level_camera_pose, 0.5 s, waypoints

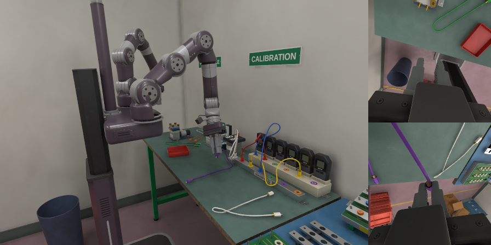R 127 363 875, 3 87 -49, 74 -35 -57, 12. L -191 230 1473, 0 100 0, 51 0 -86, 23. Base. Camera 533, -1 25 97, 100 5 0
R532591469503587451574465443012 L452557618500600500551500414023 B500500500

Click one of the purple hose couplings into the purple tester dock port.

R560577442539587470544453423000
